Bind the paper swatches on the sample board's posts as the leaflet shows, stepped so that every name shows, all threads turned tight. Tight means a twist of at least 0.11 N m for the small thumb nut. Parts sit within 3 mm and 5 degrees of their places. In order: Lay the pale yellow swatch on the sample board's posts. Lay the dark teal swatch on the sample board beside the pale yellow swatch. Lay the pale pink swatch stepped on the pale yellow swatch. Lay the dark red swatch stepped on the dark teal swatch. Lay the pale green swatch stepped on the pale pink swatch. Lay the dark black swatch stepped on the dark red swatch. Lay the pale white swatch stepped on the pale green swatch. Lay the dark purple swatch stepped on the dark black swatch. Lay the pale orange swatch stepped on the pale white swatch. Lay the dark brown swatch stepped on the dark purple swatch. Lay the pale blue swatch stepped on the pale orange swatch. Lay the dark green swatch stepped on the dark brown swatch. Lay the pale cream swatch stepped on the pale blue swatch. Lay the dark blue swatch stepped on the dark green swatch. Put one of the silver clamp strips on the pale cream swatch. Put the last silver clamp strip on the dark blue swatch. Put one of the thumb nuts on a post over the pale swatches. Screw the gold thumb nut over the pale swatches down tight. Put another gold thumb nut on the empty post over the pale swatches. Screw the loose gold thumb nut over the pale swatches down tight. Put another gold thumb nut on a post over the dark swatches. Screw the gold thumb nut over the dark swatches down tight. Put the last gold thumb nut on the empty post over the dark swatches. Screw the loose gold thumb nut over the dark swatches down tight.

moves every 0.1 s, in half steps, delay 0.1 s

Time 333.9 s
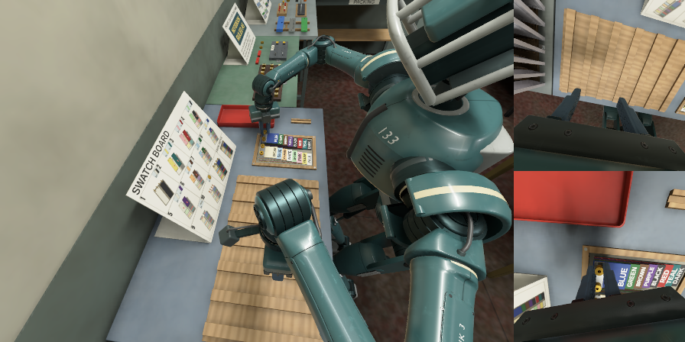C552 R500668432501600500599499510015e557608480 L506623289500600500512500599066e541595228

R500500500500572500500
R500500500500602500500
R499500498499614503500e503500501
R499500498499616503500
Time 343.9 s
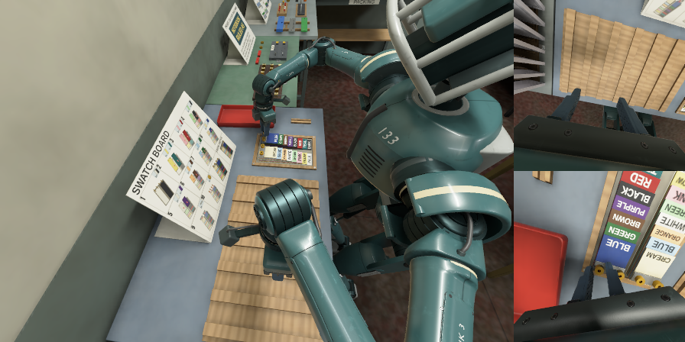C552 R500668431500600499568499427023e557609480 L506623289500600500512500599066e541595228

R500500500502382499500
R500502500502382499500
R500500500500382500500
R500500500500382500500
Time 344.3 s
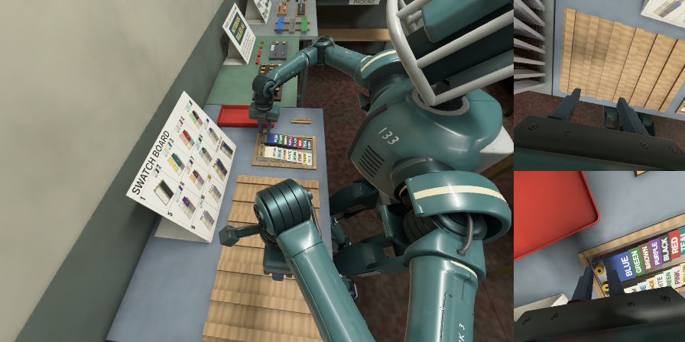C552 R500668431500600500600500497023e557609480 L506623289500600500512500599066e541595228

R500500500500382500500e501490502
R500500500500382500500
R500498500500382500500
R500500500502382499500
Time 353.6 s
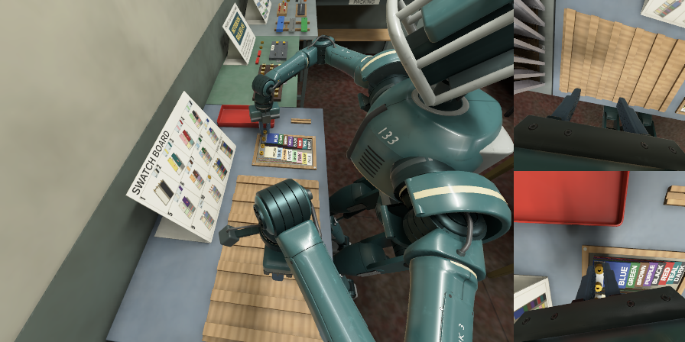C552 R500668431501600500600499498015e556609479 L506623289500600500512500599066e541595228

R500498500499610503500e503498501
R500498500501610502500
R500498500500610500500
R500498500500592500500
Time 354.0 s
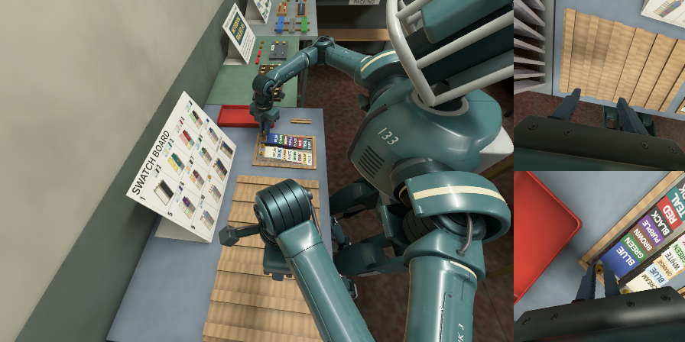C552 R500668431500600500565500424015e557609480 L506623289500600500512500599066e541595228

R500498500500564500500
R500498500500544500500
R500498500500536500500
R500498500500536500500
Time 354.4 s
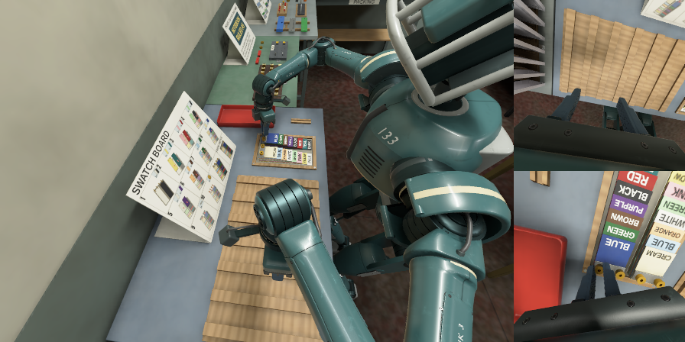C552 R500668432500600500530500405015e557610480 L506623289500600500512500599066e541595228

R500498500500536500500
R500498500500552500500
R500498500500582500500e500498500
R500498500500602500500
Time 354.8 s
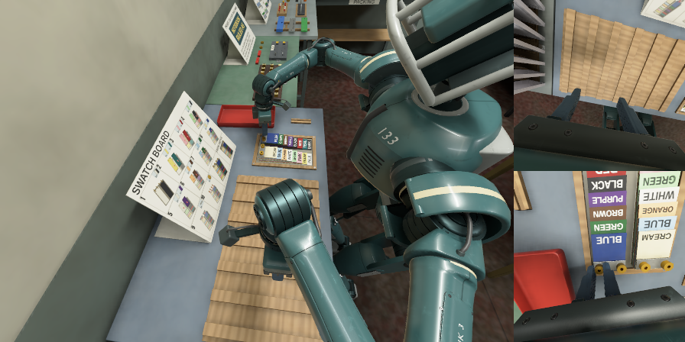C552 R500668432500600500487500401015e557610480 L506623289500600500512500599066e541595228

R500498500500610500500
R500500500500610500500
R500500500501610502500e503496503
R502500499501594502500
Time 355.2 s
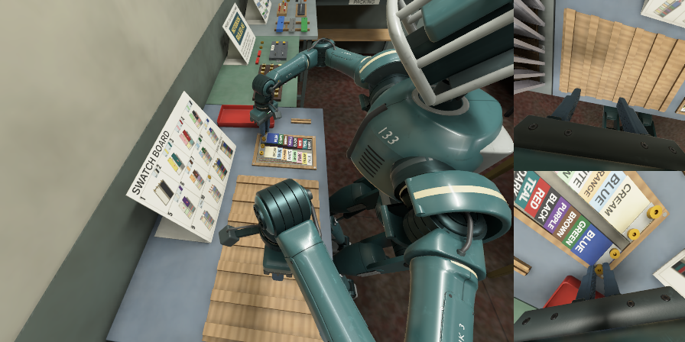C552 R500668432500600500418500443014e557610480 L506623289500600500512500599066e541595228

R500500500498564501500
R500500500500480500500 L500500500
hold
hold
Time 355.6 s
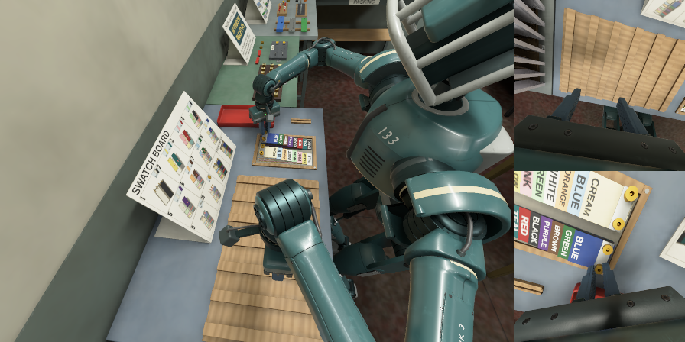C552 R500668432499600500414500449014e557610480 L506623289500600500512500599066e541595228

hold
hold
R500500500500530500500
R500500500500554500500
R500500500500540500500
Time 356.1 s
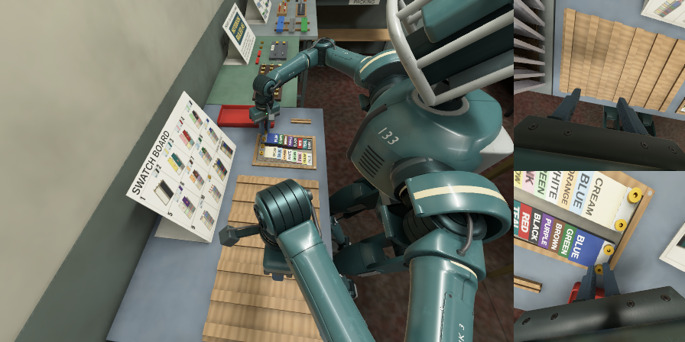C552 R500668432500600500407500462014e557611480 L506623289500600500512500599066e541595228

hold
hold
hold
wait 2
R498502501
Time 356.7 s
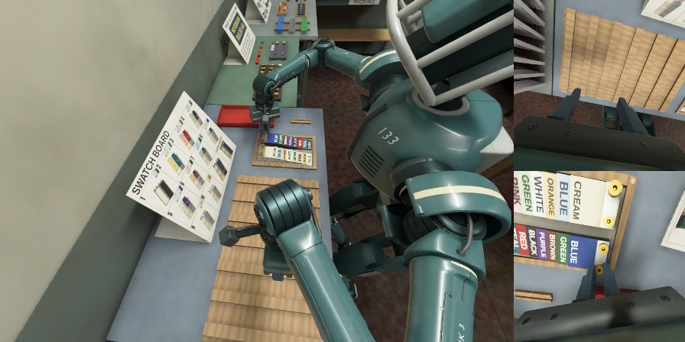C552 R500668432500600501404500473014e557611479 L507623289500600500512500599066e541595228

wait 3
R500502500500514500500
R500502500500526500500
R500502500500520500500
hold
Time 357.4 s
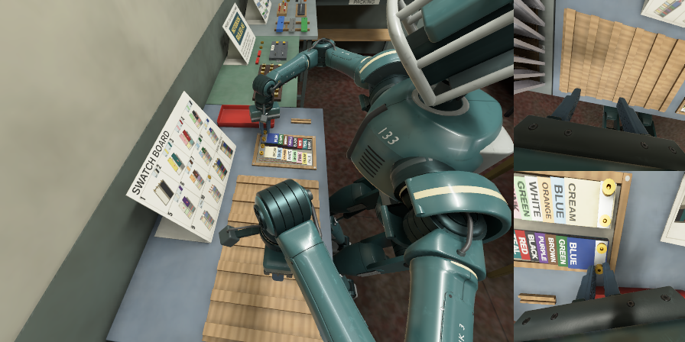C552 R501668432500600501401500484014e557611479 L506623289500600500512500599066e541595228

hold
R498502501500502500510
hold
R500502500
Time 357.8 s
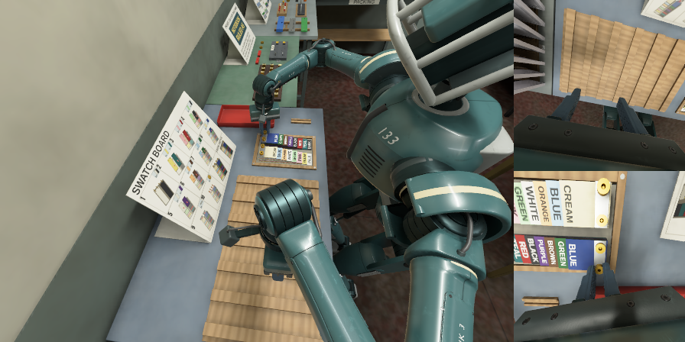C552 R500668432500600501401500485021e557611479 L506623289500600500512500599066e541595228

hold
R500496500
R500484500
R501470502
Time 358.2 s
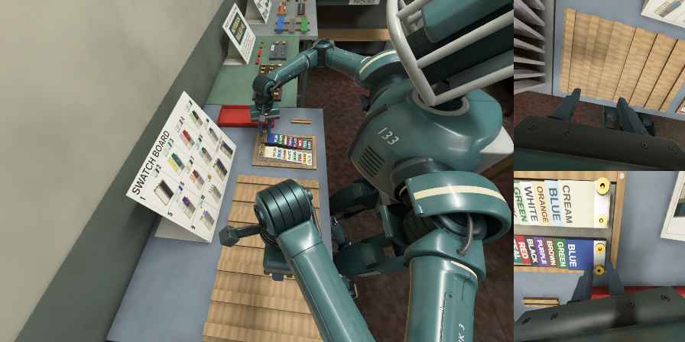C552 R500668432500600501401500486024e557611479 L506623289500600500512500599066e541595228

R504454507
R509440514500500500540
R518436530500500500540
R528438547500500500540
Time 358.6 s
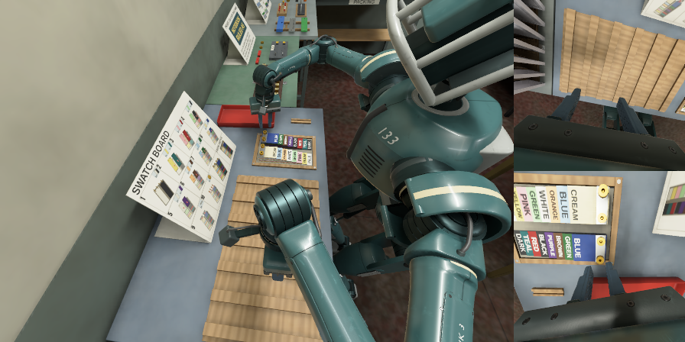C552 R502657434499600501401499486030e560607482 L506623289500600500512500599066e541595228

R533442556500500500540
R535446560499500498536
R532452553
R527460544
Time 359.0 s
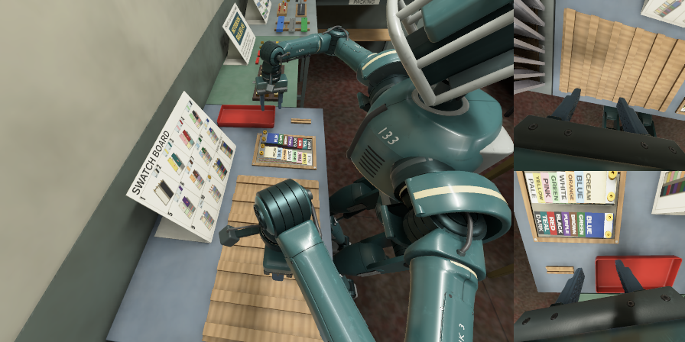C552 R509644446500600500401500486066e572602486 L506623289500600500512500599066e541595228

R520472534
R512482523
R508490510
R503496503
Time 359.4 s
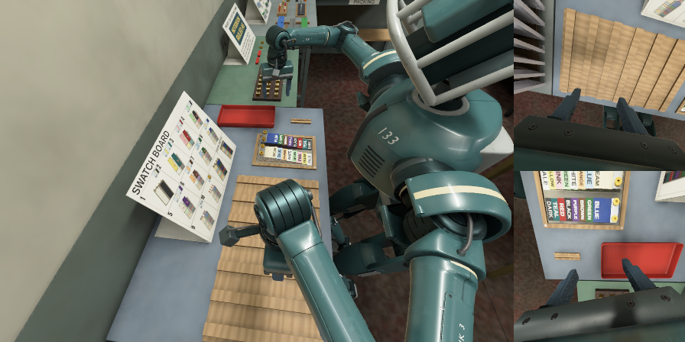C552 R513638453500600500401500486079e577600487 L506623289500600500512500599066e541595228

hold
hold
hold
hold
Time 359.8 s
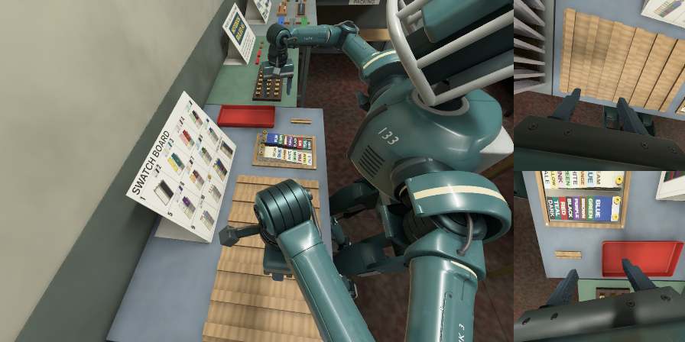C552 R513638453500600501401500486079e577600487 L506623289500600500512500599066e541595228

hold
hold
hold
hold
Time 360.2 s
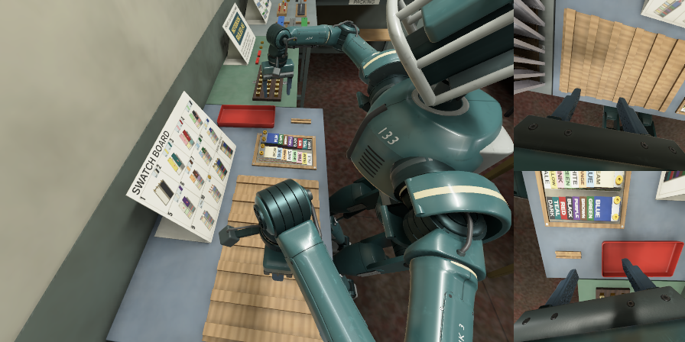C552 R513638453500600501401500486079e577600487 L506623289500600500512500599066e541595228

done
